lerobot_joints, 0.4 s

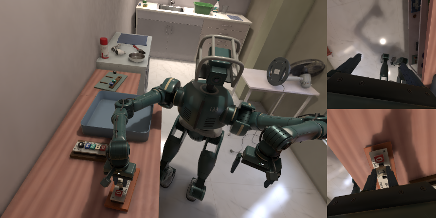R joints 95 21 -80 56 87 -102 20, 596 -173 900, 0 0 -100, 26 -97 0, 26. L joints 146 48 -123 96 -55 99 -140, 419 270 1045, 0 0 -100, 0 -100 0, 110. Torso joints 244. Base. Camera 932 85 1630, -74 -27 -62, -42 90 12
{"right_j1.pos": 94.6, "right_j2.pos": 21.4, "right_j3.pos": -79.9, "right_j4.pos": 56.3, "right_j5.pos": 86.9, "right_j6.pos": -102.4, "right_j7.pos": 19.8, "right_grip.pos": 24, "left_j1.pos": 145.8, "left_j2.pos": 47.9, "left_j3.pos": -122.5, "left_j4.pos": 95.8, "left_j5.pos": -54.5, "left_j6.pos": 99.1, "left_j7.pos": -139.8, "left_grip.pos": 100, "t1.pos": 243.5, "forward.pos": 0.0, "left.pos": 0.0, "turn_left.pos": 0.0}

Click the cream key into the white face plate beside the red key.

{"right_j1.pos": 94.0, "right_j2.pos": 21.5, "right_j3.pos": -79.9, "right_j4.pos": 56.6, "right_j5.pos": 86.6, "right_j6.pos": -101.8, "right_j7.pos": 19.9, "right_grip.pos": 15, "left_j1.pos": 145.7, "left_j2.pos": 47.9, "left_j3.pos": -122.5, "left_j4.pos": 95.8, "left_j5.pos": -54.5, "left_j6.pos": 99.1, "left_j7.pos": -139.8, "left_grip.pos": 100, "t1.pos": 243.5, "forward.pos": -0.2, "left.pos": 0.0, "turn_left.pos": 0.0}
